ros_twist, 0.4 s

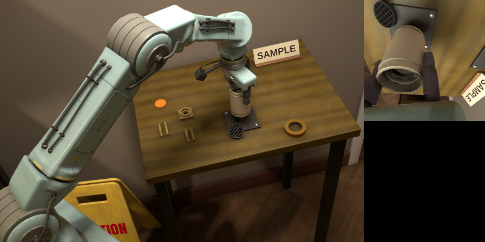R 686 -61 107, -1 1 -100, 35 94 0, 53. Camera -33 -602 922, 48 51 -71, 63 -77 -13

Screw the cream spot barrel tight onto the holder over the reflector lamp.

twist: {linear: {x: 0.036, y: -0.041, z: -0.001}, angular: {x: -0.01, y: 0.00, z: -2.13}}
gripper: {position: 0.043}
